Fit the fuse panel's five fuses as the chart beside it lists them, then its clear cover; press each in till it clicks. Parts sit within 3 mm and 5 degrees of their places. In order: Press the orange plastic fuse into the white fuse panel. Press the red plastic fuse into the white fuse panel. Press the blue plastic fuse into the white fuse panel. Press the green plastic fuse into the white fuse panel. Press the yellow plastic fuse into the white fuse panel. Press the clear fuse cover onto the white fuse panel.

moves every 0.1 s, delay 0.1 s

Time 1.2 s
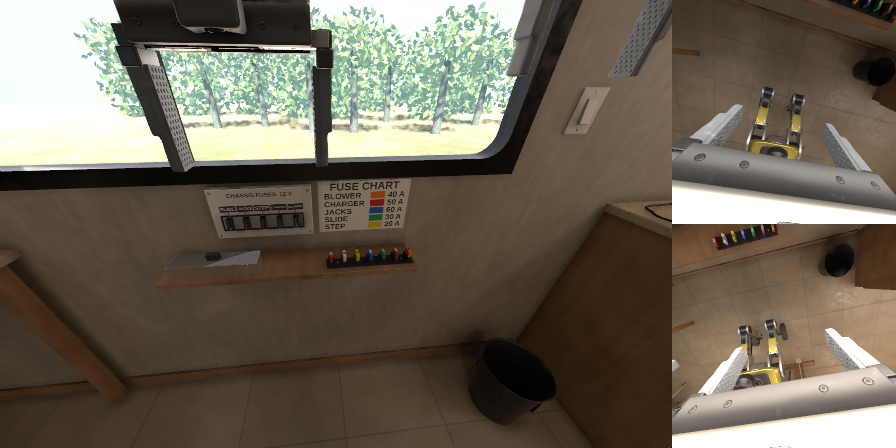C531 R558493320500600500599500512110e588472264 L480511303500600500599500512110e423469261

hold
R500501500500500501500
R498505502499502504500
R496511504498505509500
R492519507496508514500e513509502
R488525508494512520500e517513502
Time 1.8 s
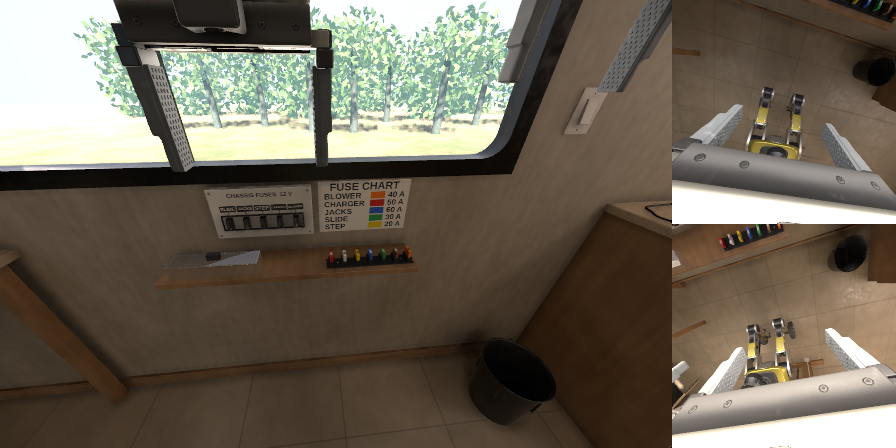C531 R557496321491600498599510507110e591473265 L480511303500600500599500512110e423469261

R484527508491517526500e522518502
R481527509486522531500e526523502
R479524511481527535500e529527502
R479520513475531539500e531532500
R482515516468535541500e531537498
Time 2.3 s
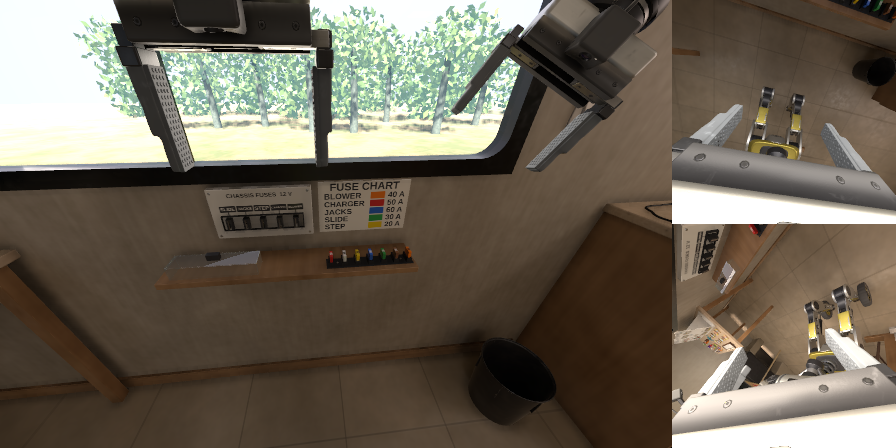C531 R547510327437577490573555461110e603484266 L480511303500600500599500512110e423469261

R488512522461537542500e529540496
R497511528455537542500e527542494
R508515533449536542500e525544492
R518523536446534541500e522544489
R524533535445530539500e518542488
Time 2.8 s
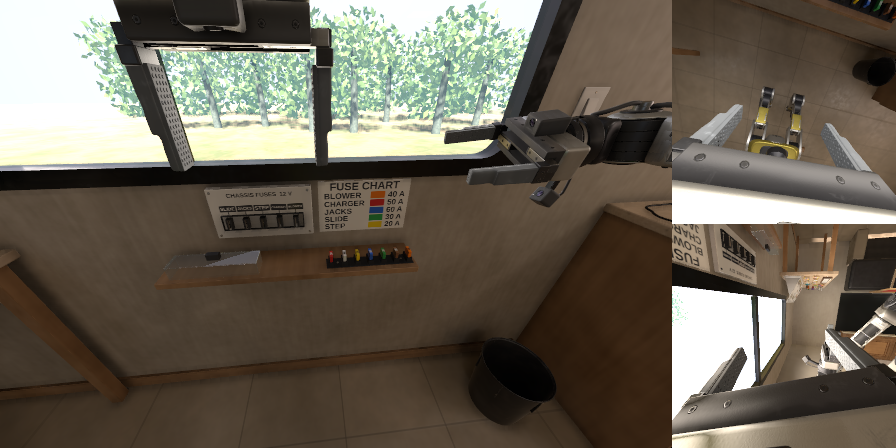C531 R545518341402507517484514402110e618505263 L480511303500600500599500512110e423469261

R526542530445526537500
R525550523448522535500
R521553516453518531500
R515551509460514526500
R510543503468510521500
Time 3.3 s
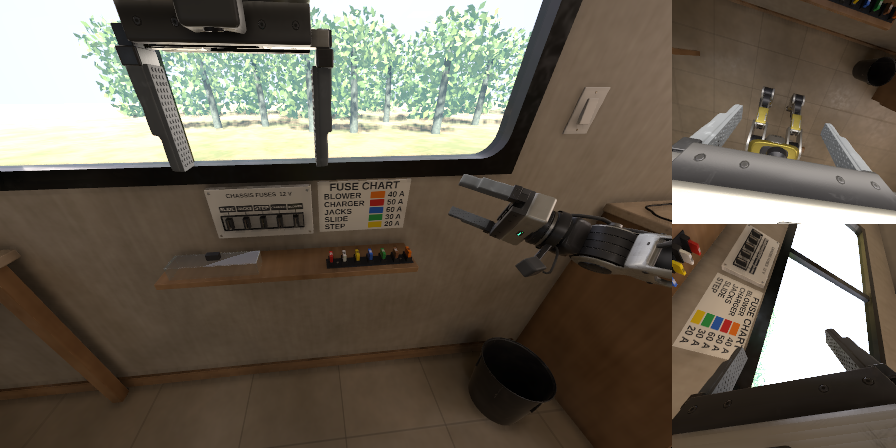C531 R558543354424488563474417452110e625526256 L480511303500600500599500512110e423469261

R506533500477507515500
R503520499486504508500
R501509500494502503500
hold
hold
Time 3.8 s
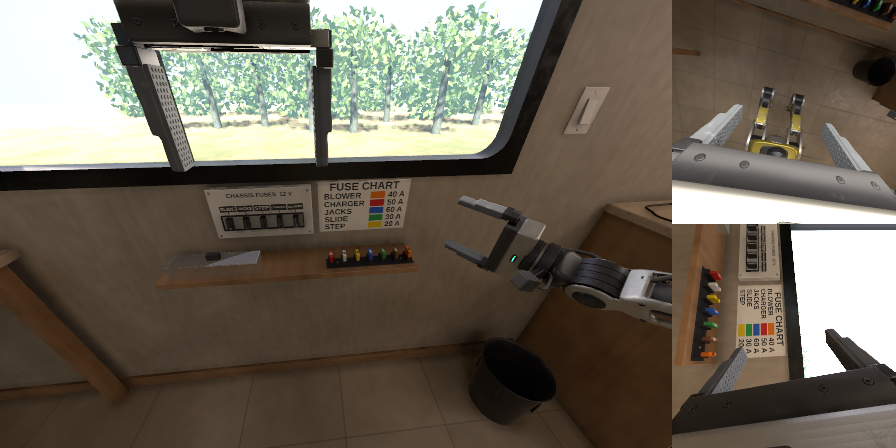C531 R561556354432494573489402482110e626533253 L480511303500600500599500512110e423469261

hold
R500500500500500500500
R501501500499500501500
R502504501496502502500
R504507503492504504500
R505510504488505506500
R506514505485506508500
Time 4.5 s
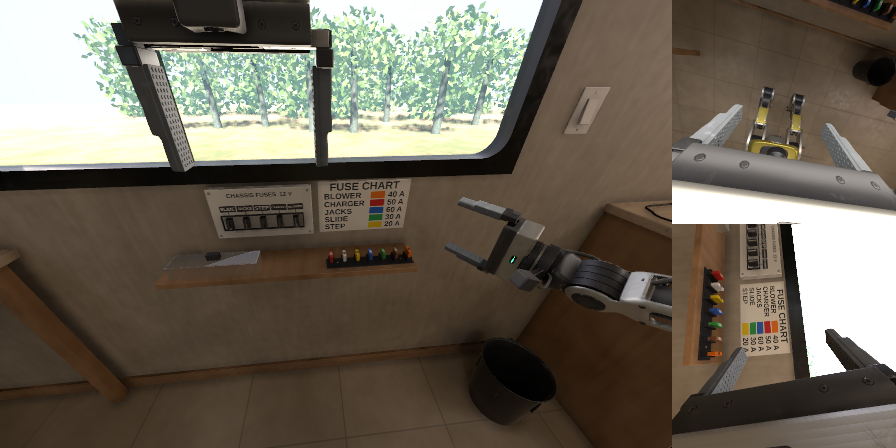C531 R562557355435496576492401488110e626535252 L480511303500600500599500512110e423469261

R508518504482508510500e500512494
R509522503479509513500e500518491
R510525502476511515500e499520491
R510528500473513516500
R510530496471514518500e497522490
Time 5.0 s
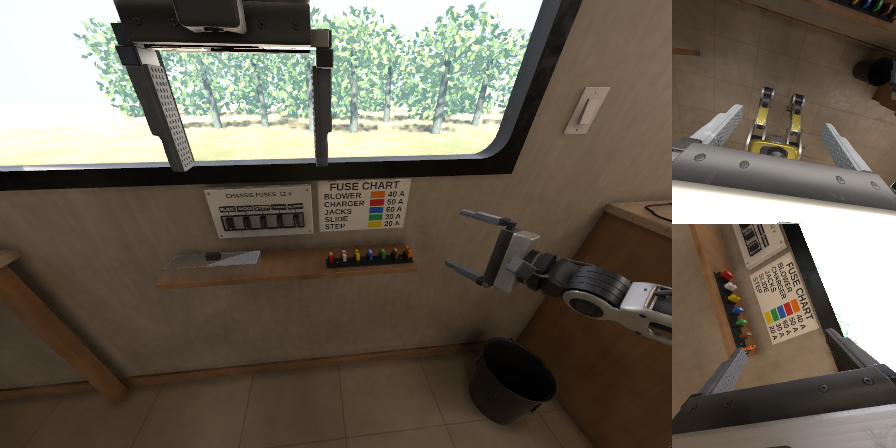C531 R566568357446513583515404524110e626542248 L480511303500600500599500512110e423469261

R509533492470516520500e496524489
R507535488469517521500
R506535484468518522500
R503535479467519522500
R500535474467520521500e490527490
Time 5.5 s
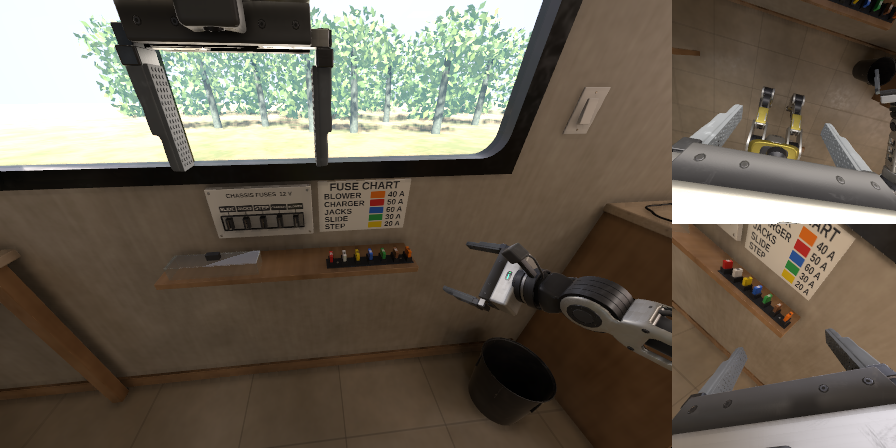C531 R570586352461544581560445558110e624555243 L480511303500600500599500512110e423469261

R498533470467521520500e488528490
R496530467468522519500e487527491
R494527465468521517500e487525493
R493523463469520515500e486523494
R492519462470520513500e485522495
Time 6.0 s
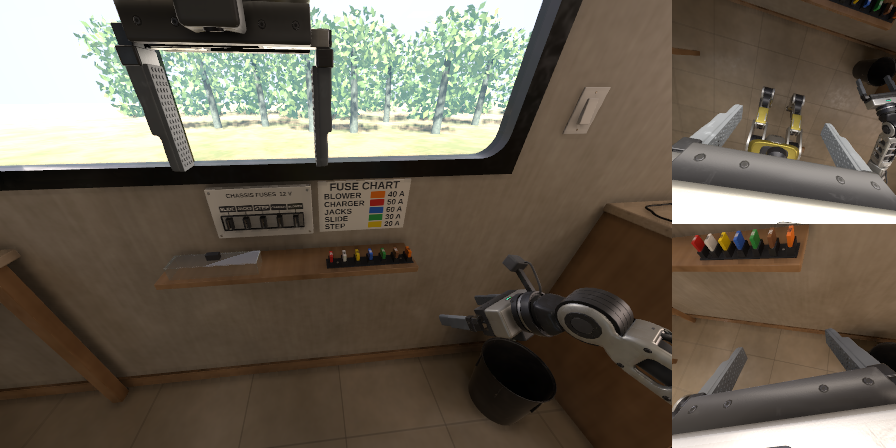C531 R569603335467574558591508541110e617570237 L480511303500600500599500512110e423469261

R492516461472519511500e485520494
R492513463474517509500e486518495
R493510465476515507500e486517497
R494507468478514505500e487515498
R495504471480512503500e488512498
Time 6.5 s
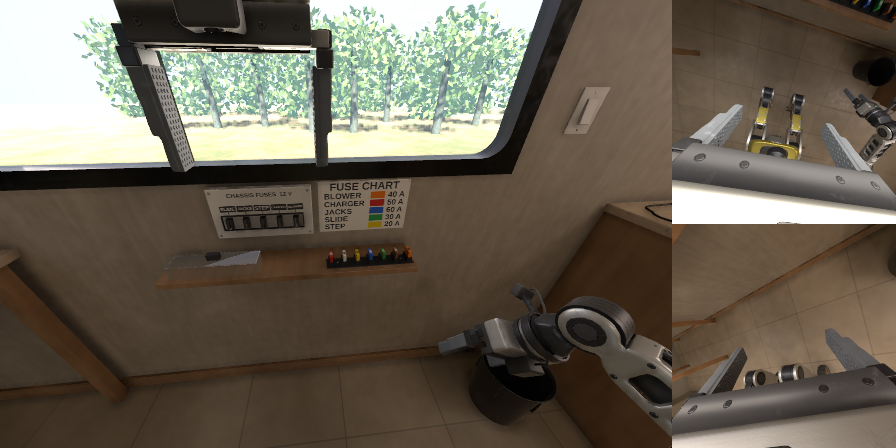C531 R564611314465589528592538496110e609581234 L480511303500600500599500512110e423469261

R495502475483510502500e489510499
R496502479487508502500e491509499
R497501484490506501500e494507499
R498500489493504500500e495504500
R499500494496502500500
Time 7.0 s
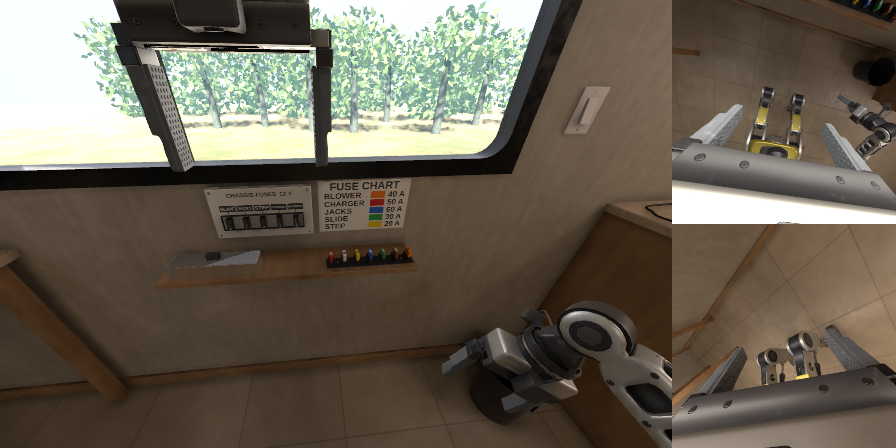C531 R562613301464593508587537468110e603587233 L480511303500600500599500512110e423469261

hold
hold
hold
B500500501
B504500508
B511500522
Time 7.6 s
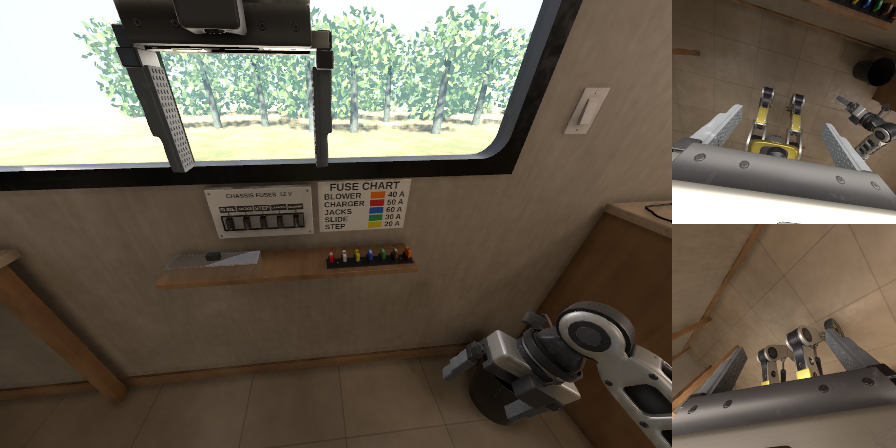C531 R562613300464593505587536465110e602587233 L480511303500600500599500512110e423469261

B520501538
B526501552
R499500501 B531502561
L499500500 B533502567
B534502569
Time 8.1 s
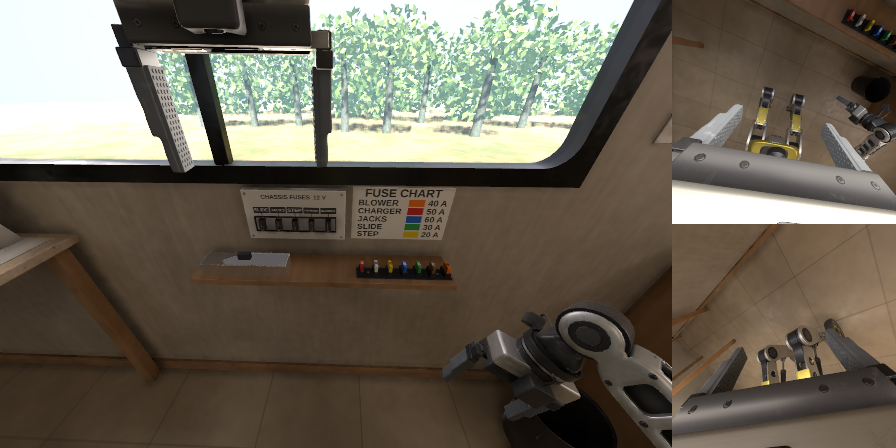C531 R561613300464593505587536465110e602587233 L480511303500600500599500512110e423469261

B533502567
R500500500 B530502560
B525501550
B519501538
B511500523
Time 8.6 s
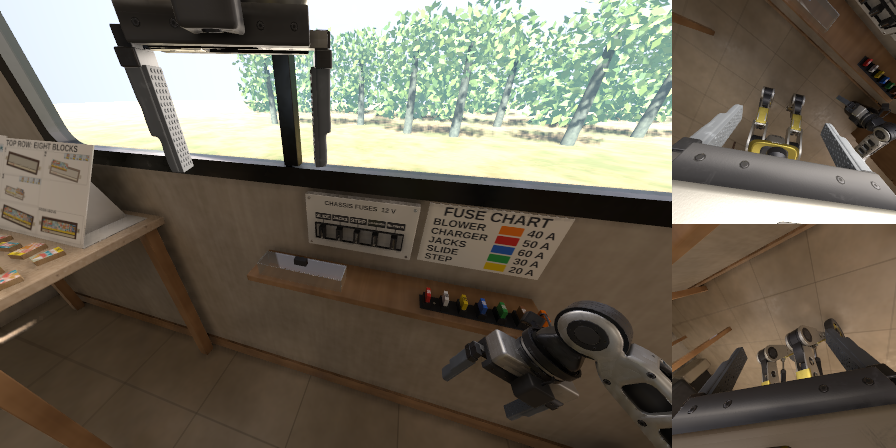C531 R561613300464593505587536465110e602587233 L480511303500600500599500512110e423469260

R501500499
L502499499
hold
hold
hold
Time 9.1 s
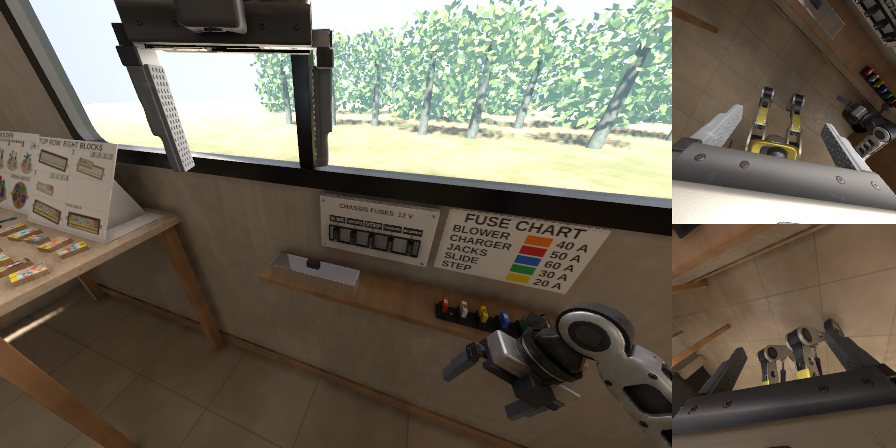C531 R562613300464593505587536465110e602587233 L480511303500600500599500512110e423469261

hold
R510496503500500499460e510490502
R522491506500500497460e522479504
R533486509500500496460e529469505
R541483512500500495460e526469505
